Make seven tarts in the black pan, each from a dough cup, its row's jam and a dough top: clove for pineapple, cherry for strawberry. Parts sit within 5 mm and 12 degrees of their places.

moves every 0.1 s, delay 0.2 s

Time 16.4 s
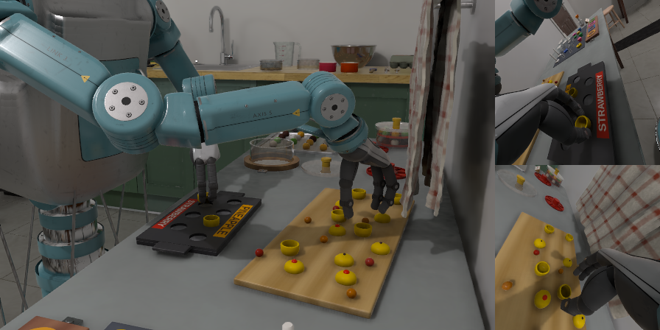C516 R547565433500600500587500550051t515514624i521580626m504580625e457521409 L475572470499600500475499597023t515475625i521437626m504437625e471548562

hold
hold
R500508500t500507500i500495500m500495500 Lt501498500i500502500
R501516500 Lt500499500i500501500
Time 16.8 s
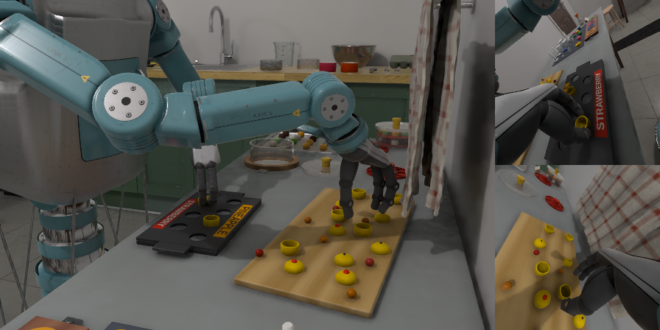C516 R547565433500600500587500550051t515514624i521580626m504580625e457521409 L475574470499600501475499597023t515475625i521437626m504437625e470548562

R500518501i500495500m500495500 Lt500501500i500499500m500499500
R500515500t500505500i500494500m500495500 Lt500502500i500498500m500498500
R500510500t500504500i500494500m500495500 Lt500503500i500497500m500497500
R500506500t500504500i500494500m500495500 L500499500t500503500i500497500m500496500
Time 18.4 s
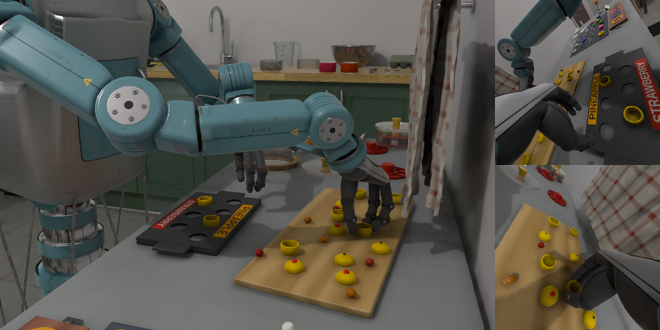C516 R547573433500600500587500550024t515526624i521564626m504566625e457522411 L499565470500600501464499593051t515487624i522420625m504421625e481542560

R477482499500501500500 L545500500499494499500
R462488500500502500500 L545500500500495499500
R450495499 L544500500500495500500
R445498499501502501500 L545500500500494500500
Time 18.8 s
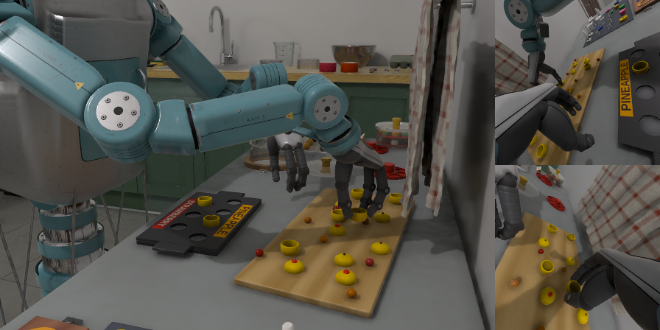C516 R543565433501600500587500549024t515526624i521564626m504566625e453525406 L518565471500600500457500590051t515487624i521420625m504421625e486539557

R442500499 L545500500500494499500
R442501499500501501500 L545500500500494499500
R442501499500501501500 L545499500500495499500
R442501499500502501500 L545500500500495499500
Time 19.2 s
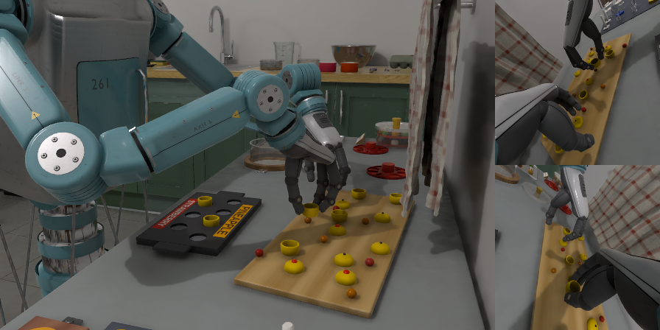C516 R521564433501600500588499547023t515526624i521564626m504566625e436537396 L537566471499600500450499586051t515487624i521420625m504421625e491534552

R442501499 L545500500500494499500
R443502499500502501500 L544500500500494500500
R448505499 L541500500500495500500
R455510499500501501500 L536500500500495499500
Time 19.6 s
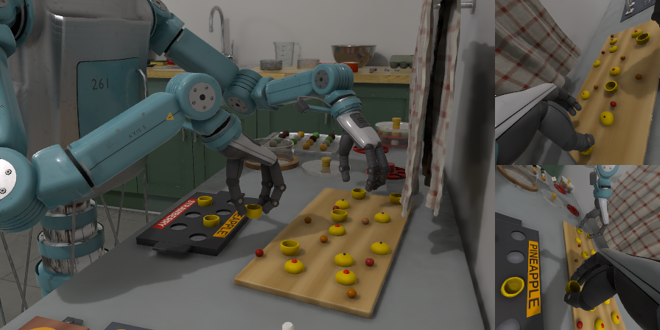C516 R497564432501600500590499545023t515526624i521564626m504566625e417543388 L556566471499600500443500582051t515487624i521420625m504421625e497528544

R468516500501501501500 L528500500500495499500
R481519500 L520500500500496499500
R492518499 L511500500
R497514500
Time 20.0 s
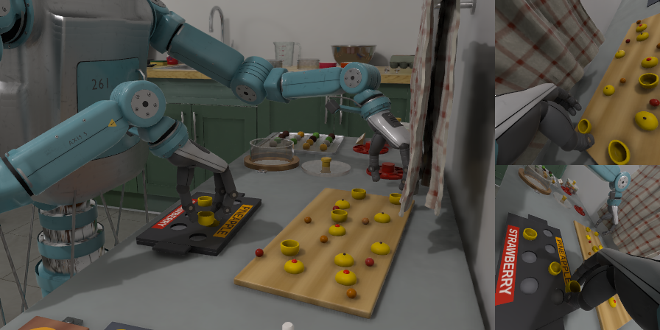C516 R478568432500600500590500543023t515526624i521564626m504566625e399543383 L571565471499600500437499578051t515487624i521420625m504421625e502520535

R500509500
R500505500
R500503500
hold
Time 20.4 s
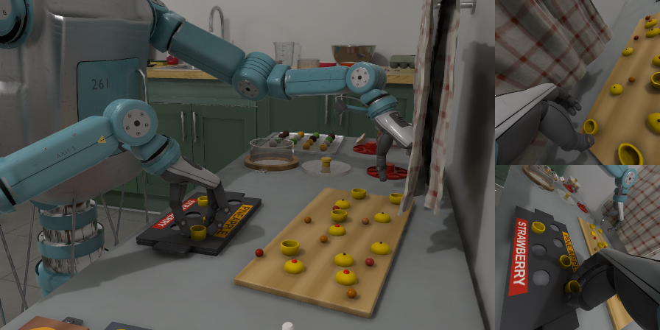C516 R476574431500600500591500542023t515526624i521564626m504566625e395544384 L574565471500600500436500577051t515487624i521420625m504421625e502518532

hold
hold
hold
hold
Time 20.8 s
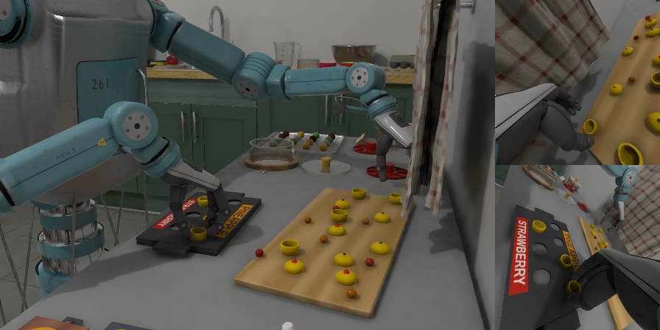C516 R476574431500600501591500543023t515526624i521563626m504566625e395544384 L574565471500600500436500577051t515487624i521420625m504421625e502519533

hold
hold
hold
hold
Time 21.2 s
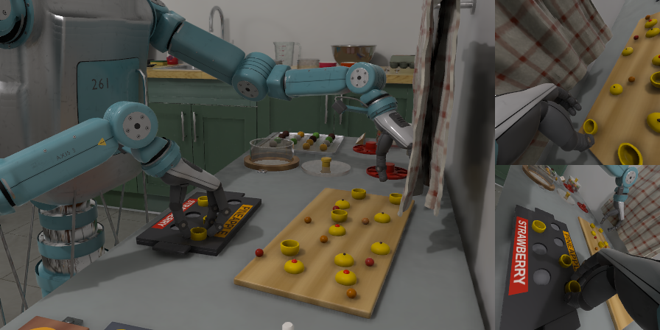C516 R476574431500600501591500543023t515526624i521563626m504566625e395544384 L574565471500600500436500577051t515487624i521420625m504421625e502519533

hold
hold
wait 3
Rt500503499m500499500 L500508500t500499500i500501500m500501500
Rt500501500i500499500 L500516500t500495500i500505500m500505500
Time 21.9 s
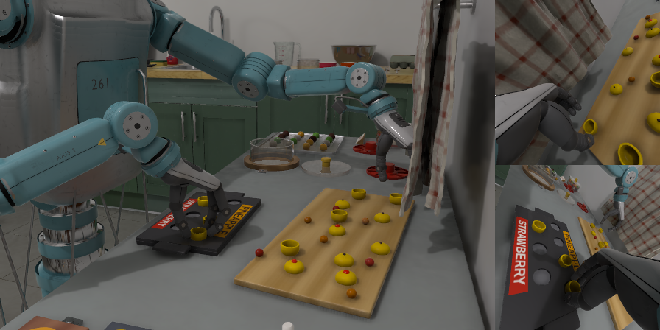C516 R476574431500600501590500543023t515526624i521563626m504566625e395544384 L574565471500600500436500577051t515487624i521420625m504421625e502519533

Rt500499500i500501500m500501500 L500518500
L500515500t500495500i500505500m500505500
Rt500498500i500502500m500503500 L500510500t500496500i500504500m500505500
Rt500497500i500503500m500503500 L500506500t500497500i500504500m500505500
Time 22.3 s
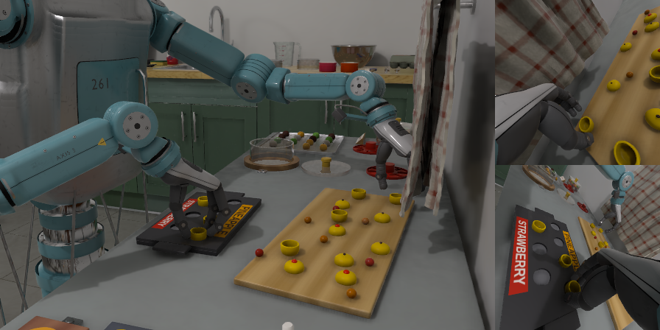C516 R476574431500600501590500543024t514525624i521563626m504565625e395544384 L574570471500600500436500577044t515483624i521424625m504424625e502520531

Rt500496500i500505500m500505500 Lt500497500i500504500m500505500
R501500500t501491500i500515500m500509500 L500501500t500497500i500504500m500505500
R500496500t501488500i500519499m500511500 Lt500496500i500504500m500505500
R501492500t501491500i500518499 Li500504500m500505500
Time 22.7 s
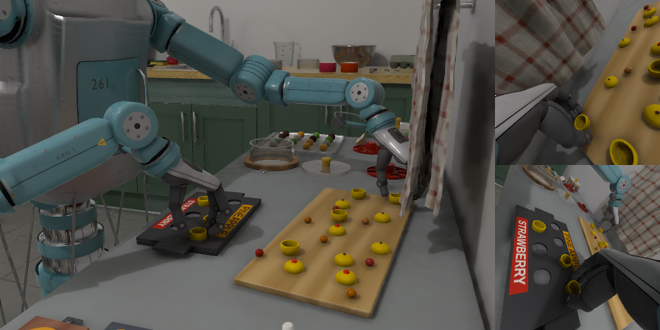C516 R476574431500600501590500543030t514523624i521566626m504569625e395544384 L574573471500600500436500577035t515480624i521429625m504430625e501520531

R505485501499501500500t500497500i500505500 Lt500496500i500503500m500505500
R511480503i500497500 Lt499496500i500504500m500505500
R519482506500501500500 Lt499499500m501500500
R526489507 Lt499501500i500504500m500499500
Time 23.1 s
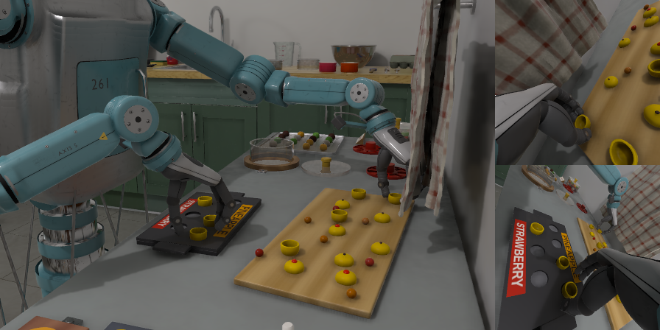C516 R476572431500600500591500542054t515513625i521585625m504579625e397544384 L574574471500600500436500577027t516476624i521433625m504435625e501520531

R530495508500501500500 L500496500t500498500i499500500m500502500
R531498508 L499491500t500497500
R531500509500502499500 L494486500500501500500
R531500509 L485485500t500496499i500501500
